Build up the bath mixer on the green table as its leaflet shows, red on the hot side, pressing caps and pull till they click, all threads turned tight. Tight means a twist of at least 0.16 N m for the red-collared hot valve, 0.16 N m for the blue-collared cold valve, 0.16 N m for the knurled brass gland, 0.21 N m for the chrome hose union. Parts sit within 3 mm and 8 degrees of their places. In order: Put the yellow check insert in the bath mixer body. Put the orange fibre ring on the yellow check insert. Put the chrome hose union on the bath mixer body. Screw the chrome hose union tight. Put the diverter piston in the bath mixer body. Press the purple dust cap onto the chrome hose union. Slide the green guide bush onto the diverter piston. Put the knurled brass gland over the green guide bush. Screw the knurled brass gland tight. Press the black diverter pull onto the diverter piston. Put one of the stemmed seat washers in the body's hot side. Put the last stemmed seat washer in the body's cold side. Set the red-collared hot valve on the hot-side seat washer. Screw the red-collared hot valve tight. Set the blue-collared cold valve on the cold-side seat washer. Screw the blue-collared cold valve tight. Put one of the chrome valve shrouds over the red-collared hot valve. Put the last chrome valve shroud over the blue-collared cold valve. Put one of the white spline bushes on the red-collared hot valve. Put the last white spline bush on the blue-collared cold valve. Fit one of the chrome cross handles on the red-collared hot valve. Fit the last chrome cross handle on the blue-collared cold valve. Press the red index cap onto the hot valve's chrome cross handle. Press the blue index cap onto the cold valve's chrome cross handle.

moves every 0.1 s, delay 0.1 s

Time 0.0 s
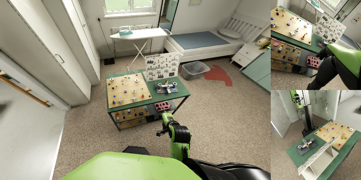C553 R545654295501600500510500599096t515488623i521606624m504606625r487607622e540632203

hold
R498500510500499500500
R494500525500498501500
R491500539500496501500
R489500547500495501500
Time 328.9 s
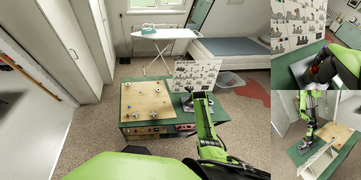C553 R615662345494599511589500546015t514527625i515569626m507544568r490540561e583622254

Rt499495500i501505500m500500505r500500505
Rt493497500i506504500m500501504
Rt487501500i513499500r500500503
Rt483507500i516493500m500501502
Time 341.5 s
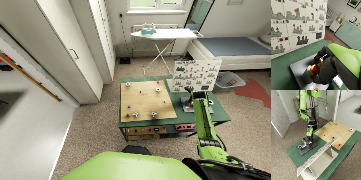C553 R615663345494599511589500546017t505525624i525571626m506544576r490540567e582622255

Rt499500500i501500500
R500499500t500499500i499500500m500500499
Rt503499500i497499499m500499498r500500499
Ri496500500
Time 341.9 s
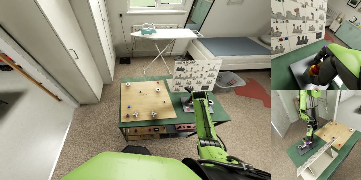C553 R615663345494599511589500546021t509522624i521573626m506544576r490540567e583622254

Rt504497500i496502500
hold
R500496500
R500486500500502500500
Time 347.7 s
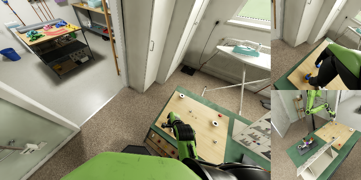C553 R555657299489599506541500591026t515518624i515575626m506543574r490540566e555630203

hold
R500501500
R500512500500499500500
R499524499500498500500
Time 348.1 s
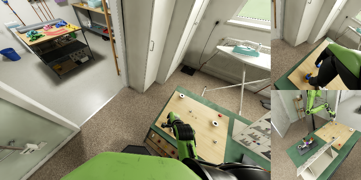C553 R555657300489599505541500591026t515518624i515575626m506543574r490540566e555631204

R499531499500498500500
R499532500500498500500
R500530500
R500525500500499500500
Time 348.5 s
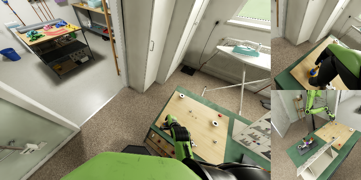C553 R554670299489599504538500592026t515518624i515575626m506543574r490540566e553630201

R500515500
hold
hold
hold
Rt500505500i500493500
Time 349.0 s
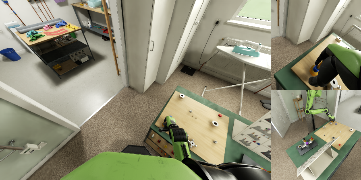C553 R554675299489599504537500593026t515518624i515575626m506543574r490540566e552630200

hold
R500500500t500505500i500493500
Rt500504500i500493500
Rt500504500i500495500
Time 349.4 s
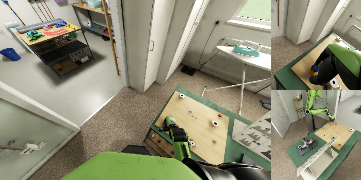C553 R554675299489599504537500593018t515523624i515569626m506543574r490540566e552630200

Rt500504500i500499499
Rt500501500i500495499
Rt500505499i501490498m500500499r500500499
Rt501509498i502486497m500500497r500500497
Rt501512497i502486496m500500497
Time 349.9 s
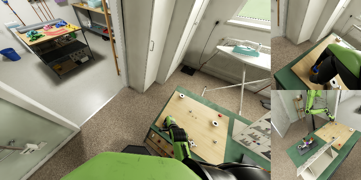C553 R554675299489599504537500593015t515525625i515566626m506543574r490540566e552630200

Rt501514496m500500497r500500497
Rt501513497m500500497r500500497
Rm500500497
Rm500500497r500500497
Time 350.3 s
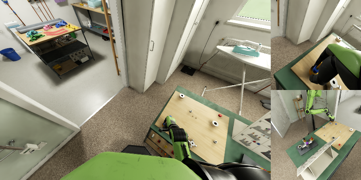C553 R554675299489599504537500593014t515525624i515564626m506543570r490540562e552630200

hold
R501491501m500500497r500501497
R502477502500502500500
R510467509500506500500m500500497r500501498
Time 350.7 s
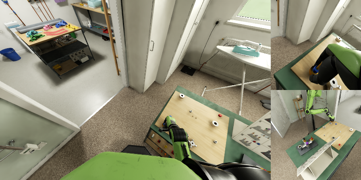C553 R554674299489599504538500593014t515525624i515564626m507543567r490541559e552630200

R522467519500510500500
R532472529500514500500m500501498r500501498
R537480534500516500500
R539485536500517500500
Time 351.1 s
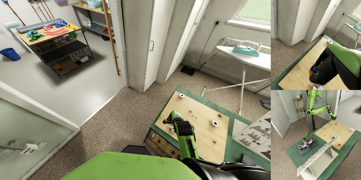C553 R562662306489599506549500587014t515525624i515564626m507544564r490542557e561631210

R540486536500518500500
R540485535500517500500
R540485535500516499500
R540485535500515499500
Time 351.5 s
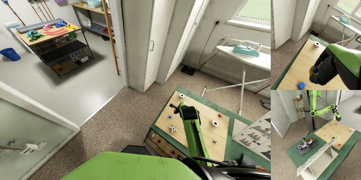C553 R578656321491599508569500572014t515525624i515564626m507544563r490542556e572631228

R541485535500515500500
R537487532500513500500
R532488527500510499500
R522491518500506499500
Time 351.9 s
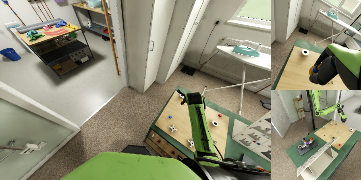C553 R594650335492599510583501556014t515525624i515564626m507544563r490542556e578626246

R511495508
hold
hold
R500499499
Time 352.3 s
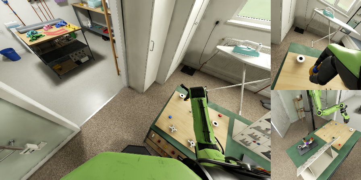C553 R600648340493599510586501552014t515525624i515564626m507544563r490542556e580624251

B500500498
B500500491
B500500481
B500500469
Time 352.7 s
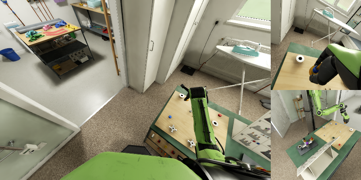C553 R600648340494599510586500552014t515525624i515564626m507544563r490542556e580624251

R501500499 B500500459
B500500450
R500500499 B500500442
B500500434
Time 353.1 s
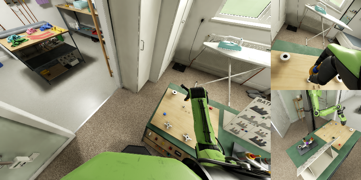C553 R601648340494599510586500552014t515525624i515564626m507544563r490542556e580624251

R500499499 B500500428
B500500423
B500500419
B500500416
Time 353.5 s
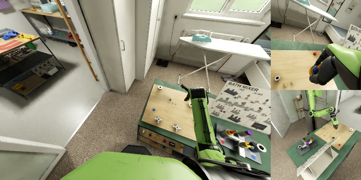C553 R601648340494599510586500552014t515525624i515564626m507544563r490542556e581624251

B500500415
R500499499501501500500 B500500416
B500500417
R500499500500500500500 B500500420
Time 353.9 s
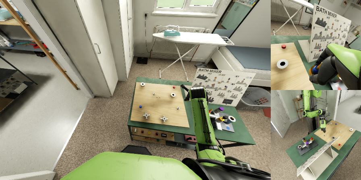C553 R601648340494599510586500551014t515525624i515564626m507544563r490542556e580624251

B500500424
B500500430
B500500437
B500500445
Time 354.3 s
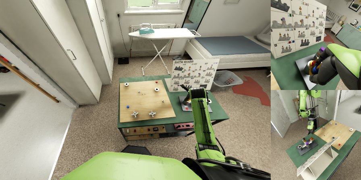C553 R601648340494599510586500551014t515525624i515564626m507544563r490542556e580624251

R499499500 B500500454
B500500464
B500500474
B500500484
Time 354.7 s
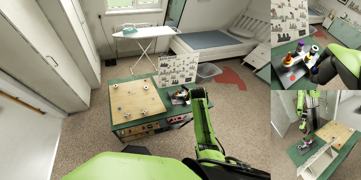C553 R600648340494599510586500551014t515525624i515564626m507544563r490542556e580624251

R499499501
hold
hold
hold
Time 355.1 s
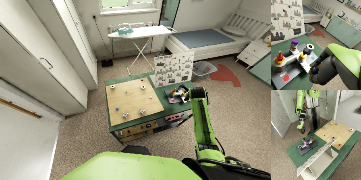C553 R600648340493599510586500551014t515525624i515564626m507544563r490542556e580624251

hold
R509494510500502500500
R518490522500503500500
R527491534500503500500
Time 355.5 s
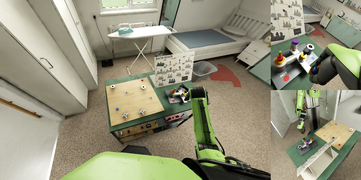C553 R601648341494599510586500551014t515525624i515564626m507544563r490542556e581623253

R532497539
R535499541
R536501540
R535504538501498499500
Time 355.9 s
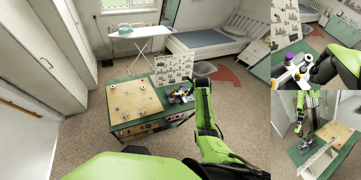C553 R614646356494599510588501548014t515525624i515564626m507544563r490542556e582616268

R533509536501496499500
R523517525501496499500
R511523512501496499500
R503519502
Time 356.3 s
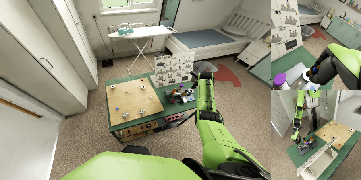C553 R627650370493599510585501552014t515525624i515564626m507544563r490542556e583604283

hold
hold
hold
R500500500
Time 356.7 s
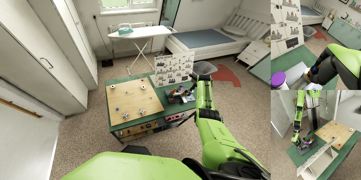C553 R627655371493599510584500554014t515525624i515564626m507544563r490542556e582604284

hold
R501500500
R502501502500500500500
R502503502
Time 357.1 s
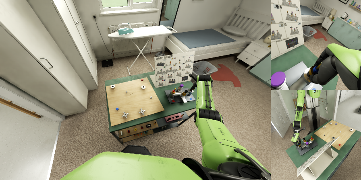C553 R628655371494599510584500554014t515525624i515564626m507544563r490542556e582604284

R501505502500499500500
R500505501
R500505500
R500505499500499500500
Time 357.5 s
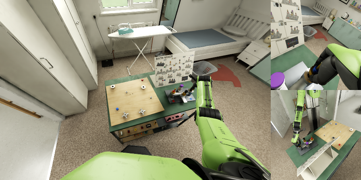C553 R628657372493599510584500555014t515525624i515564626m507544563r490542556e582603285

R500505500
R499505500
R499505500
R500506499500499500500
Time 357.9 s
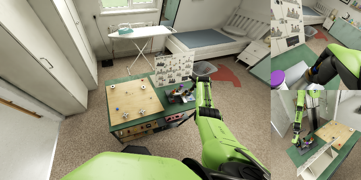C553 R628659372493599510583500555014t515525624i515564626m507544563r490542556e582602285

R500506500
R500504500
R500501500
R500500500
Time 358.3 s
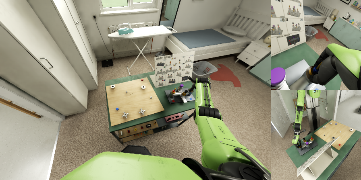C553 R628661372493599510583500556014t515525624i515564625m507544563r490542556e581602286

hold
hold
Rt500514497i502488497m500501499r500501500
Rt500515496i502487497
hold
R500500500
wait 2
Rt501507498i501493498m500500501r500500501
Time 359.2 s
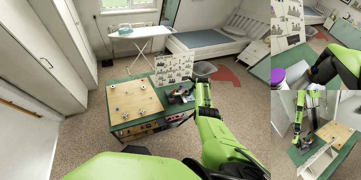C553 R628661372493599510583500556014t515525624i515564626m507545562r490543556e582602286

Rt500496500i500504500m500500502r500499502
Rt498496500i502505500m500500503r500499503
Rt492498500i507503500
Rt486502500i513498500m500500502r500500502
Rt484507500i515493500m500499502
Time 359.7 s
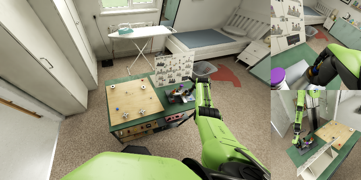C553 R628661372493599510583500556020t510522624i520568626m507545565r490542559e581602286

Rt489509500i510492500r500500501
Rt499510500i502490499m500500502r500500501
Rt507513499i494487497
Rt512514499i492486496r500500501
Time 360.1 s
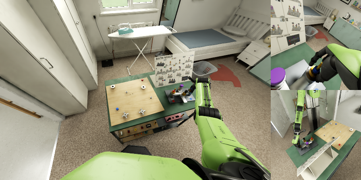C553 R628661372493599510583500556005t499531624i530557626m507545567r490542560e581602286

Rt513509500i494490497
Ri494491497
Rt513509499i493491496m500500501
Rt513510498r500499501
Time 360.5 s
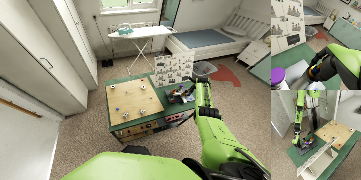C553 R628661372493599510583500556006t501530625i528558626m507545568r490542561e581602286

Rt514511497i493490495
Rt514512496i493490495
Rt513513496i493489496
Rt512515496i495488496
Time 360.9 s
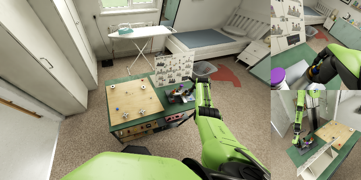C553 R628661372493599510583500556013t508525625i521562626m507545569r490541561e581602286

Rt510516496
Rt503500499i497502500
Rt502497499i499505500
Rt500497499i500505500
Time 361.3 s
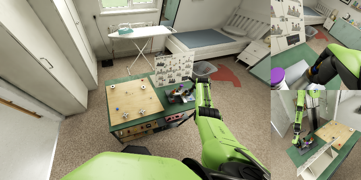C553 R628661372493599511583500556016t514523625i515564626m507545569r490541562e581602286

Rt496498500i505503500
Rt489501500i511499500
Rt484506500i514495500
Rt486508500i513492500
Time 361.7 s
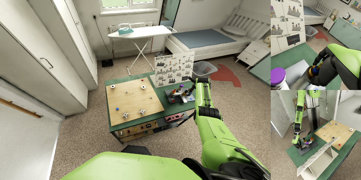C553 R628661372493599510583500556019t507522624i523567626m507545569r490541562e581602286

Rt494510500i505491499
Rt504512500i497488498
Rt511514499i492486496
Rt513509500
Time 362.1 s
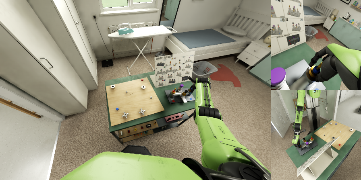C553 R628661372493599510583500556005t498531625i530557625m507545569r490541562e581602286

Ri494491497
Rt513509499i494491497
Rt513509498i493491496
Rt514510497i493491495
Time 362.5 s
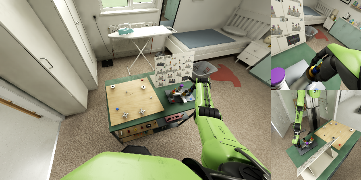C553 R628661372493599510583500556007t501530625i528558626m507545569r490541562e581602286

Rt514511497i492490495
Rt514512497i493489496
Rt513514496i494488496
Rt511516496
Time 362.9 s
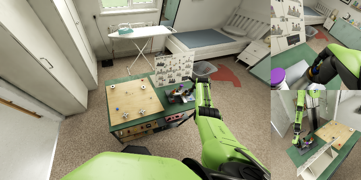C553 R628661372493599510583500556014t509525625i520563626m507545569r490541562e581602286

Rt504501499i497501500
Rt501498499i498504500
Rt500496499i499505500
Rt497497500i502504500
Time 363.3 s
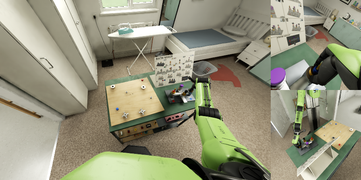C553 R628661372493599510583500556018t515523624i515566626m507545569r490541562e581602286

Rt491500500i508501500
Rt486505500i514496500
Rt485508500i515492500
Rt491509500i509491500
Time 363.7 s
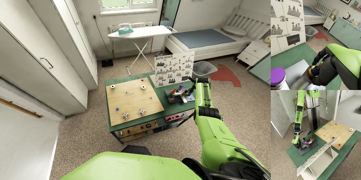C553 R628661372493599510583500556017t504523624i526566626m507545569r490541562e581602286

Rt500511500i500490499
Rt508513499i493487496
Rt511513499i492486496
Rt513508500i494491497
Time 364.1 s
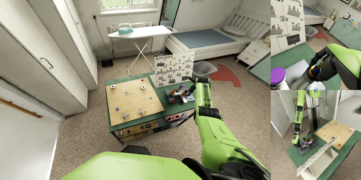C553 R628661372493599510583500556004t499532624i530557626m507545569r490541562e581602286

Ri494491497
R500500500t513508499i493491496
Rt513510498
Rt514511497i493490495
